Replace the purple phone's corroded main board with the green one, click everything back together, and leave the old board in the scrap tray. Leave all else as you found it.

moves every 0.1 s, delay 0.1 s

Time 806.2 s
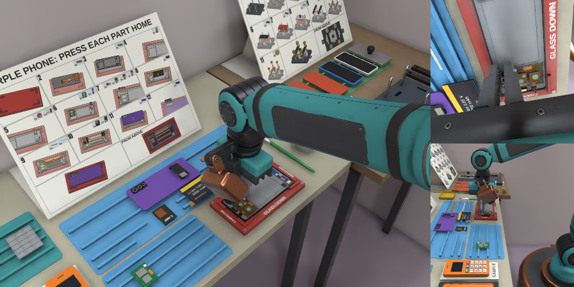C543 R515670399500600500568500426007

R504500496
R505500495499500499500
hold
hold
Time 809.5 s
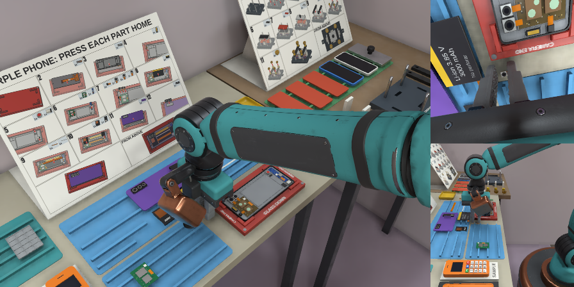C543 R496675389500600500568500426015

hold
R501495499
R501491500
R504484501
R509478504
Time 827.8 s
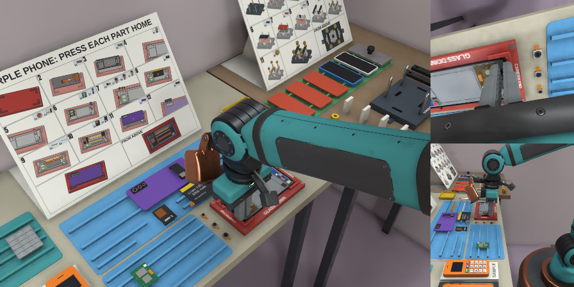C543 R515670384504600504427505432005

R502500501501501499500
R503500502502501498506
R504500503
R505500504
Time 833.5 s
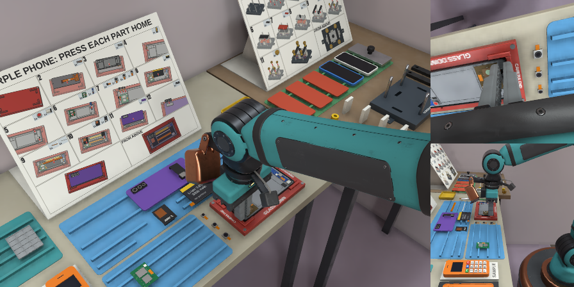C543 R515670384504600504427506432005

hold
R501498500500500500497
hold
hold
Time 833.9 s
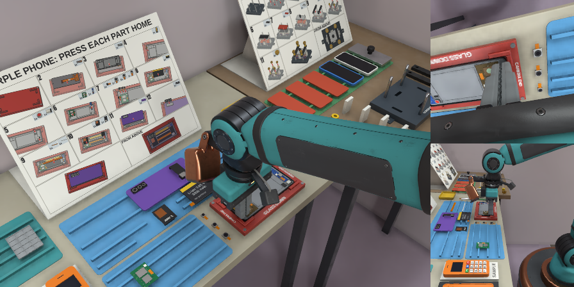C543 R515669384504600504427506432000

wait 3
R501497499
R501495499500500500512
R501493499
R500493499
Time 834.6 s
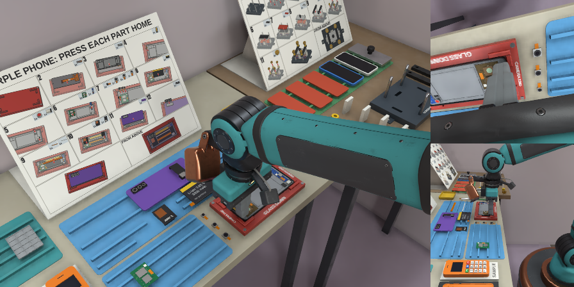C543 R515669384504600504427506432008

hold
hold
hold
hold
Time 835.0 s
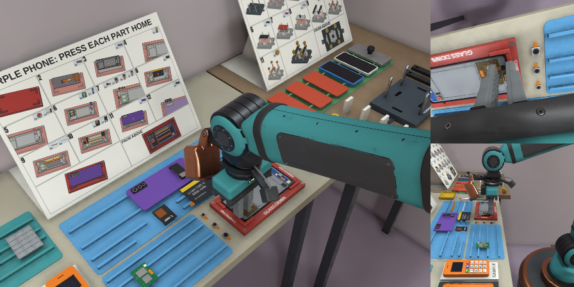C543 R515667384504600504427506432012

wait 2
R502502500
R502505501
R502507501500501500500
R501507500
R501505499
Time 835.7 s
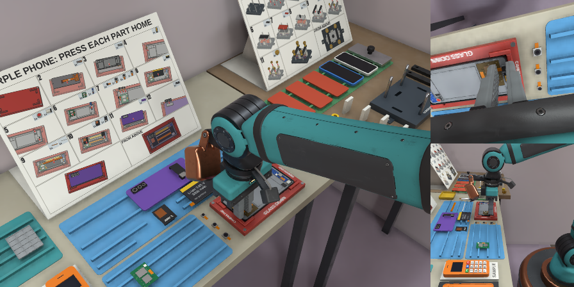C543 R515669384504600504427506432012

R501504499
hold
hold
R500500500
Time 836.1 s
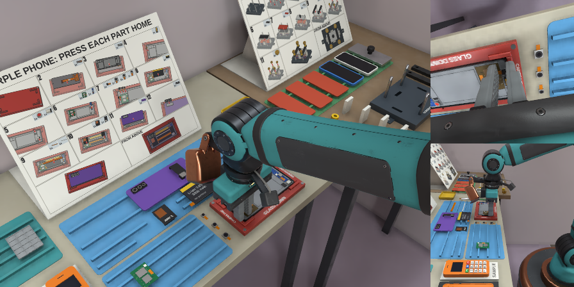C543 R515670384505600504426506433012

R500500500500500500497
hold
R500500500500500500497
hold
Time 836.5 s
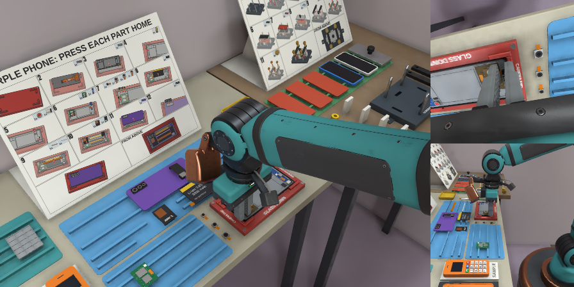C543 R515670384505600504426506433005

hold
hold
hold
R501500500501500500507
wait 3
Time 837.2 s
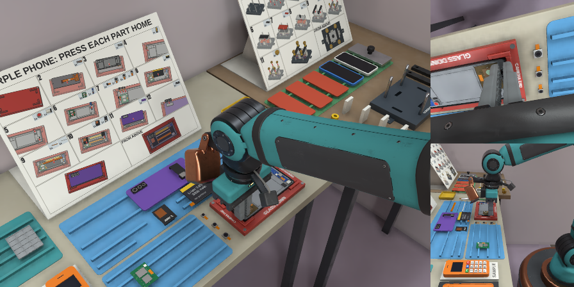C543 R515670384504600504426506433005

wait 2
R503500501500500500506
R504500502501500499500
R505500504
R507500505502500498500
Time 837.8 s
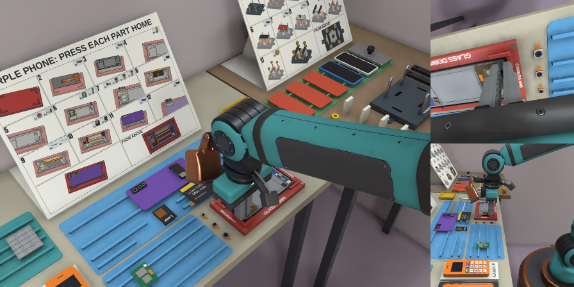C543 R515670384504600504426506433005

hold
hold
R502500501501500499500
R499500498500500500500
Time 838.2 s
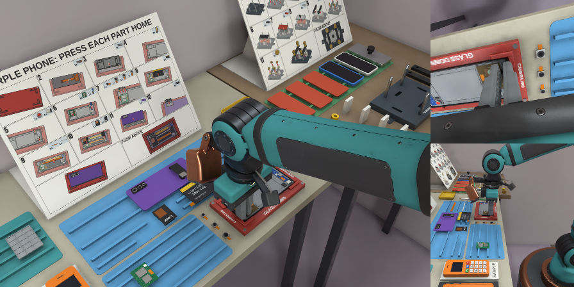C543 R516670385505600505426507433005

R498498497
R498495498
R499495498
hold
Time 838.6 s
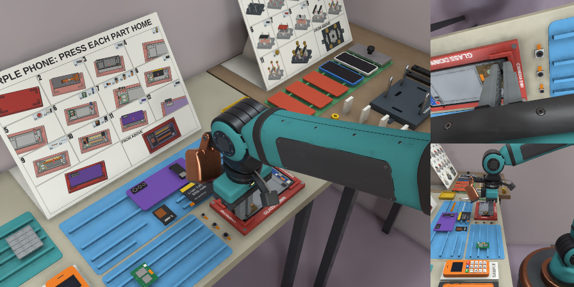C543 R515670385505600505426507433005

hold
hold
R500495498500500500508
R500492496
R499491488
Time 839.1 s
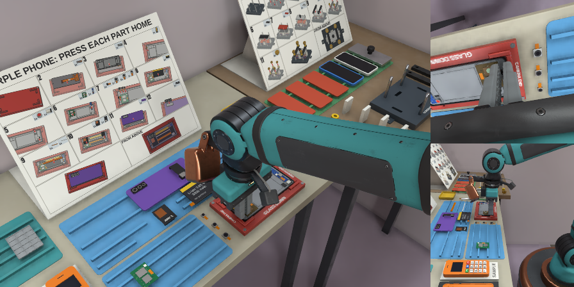C543 R515668384505600505426507433005

R498493478
R497499467
R496506462
R496513467499500501500
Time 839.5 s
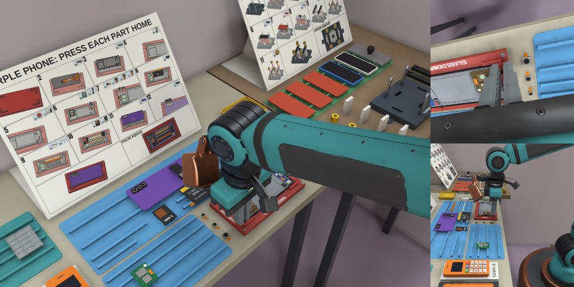C543 R514668376505600505426507433006

R497517476
R498516486
R499513493
R500509497
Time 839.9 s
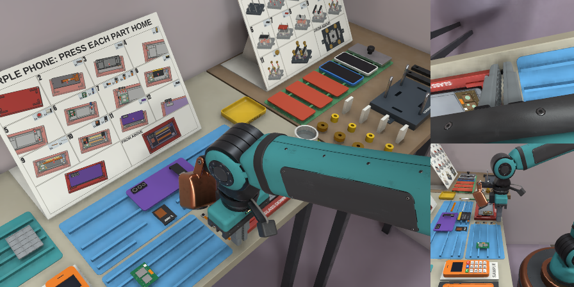C543 R513672370505600504426506433005

R501506499
hold
hold
hold
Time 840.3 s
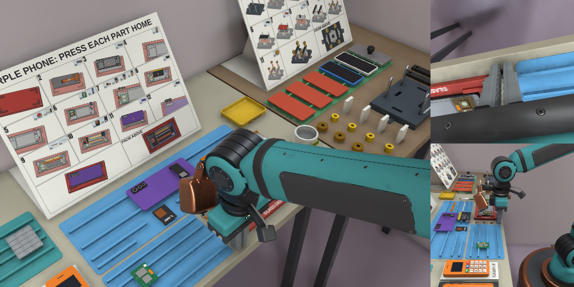C543 R513674370504600504426506433005

hold
R501500499500500500510
R501500499500500500508
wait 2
R500497500
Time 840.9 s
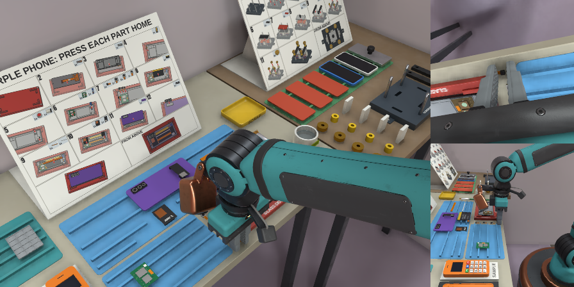C543 R513675370504600504426506433014

R500493500
R501487502
R502480505
R506478515499500501500
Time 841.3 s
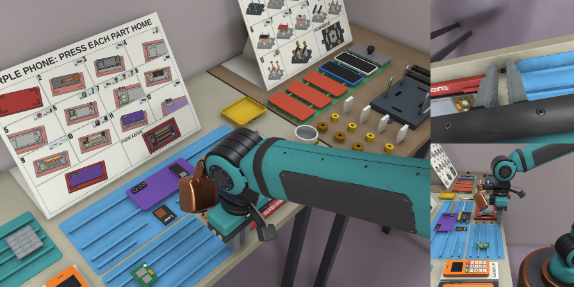C543 R513673370504600504426506433013

R511479530499500502500
R514485540498500502505
R515491542498500502500
R512497536498500502500
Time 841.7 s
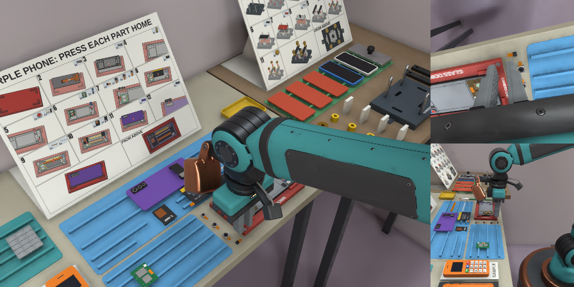C543 R515667377503600503426504433018

R509500526498500502500
R506502517
R504501509
hold
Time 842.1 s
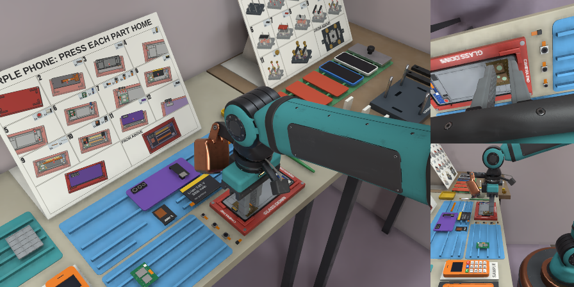C543 R518667387501600500426500433018

hold
hold
hold
R501503499
R501507499500500501500
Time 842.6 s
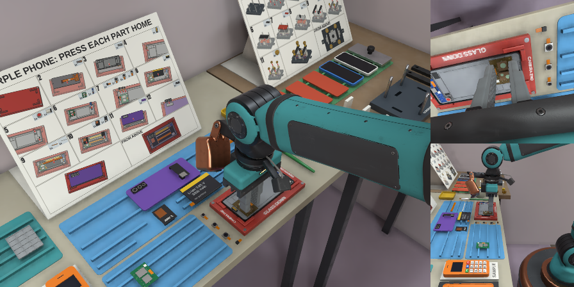C543 R519667388500600500426500432018

R501509499
R501508499
R501506500
R500504500
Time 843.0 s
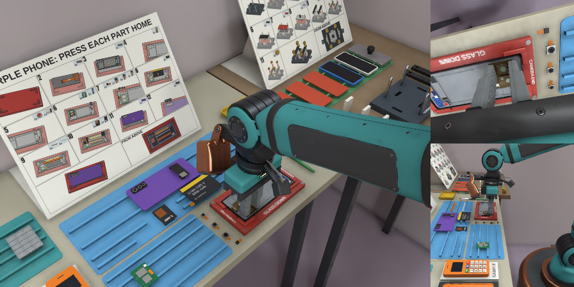C543 R519670388500600500426500432018

hold
R500501499
hold
R501500499500500500497
hold
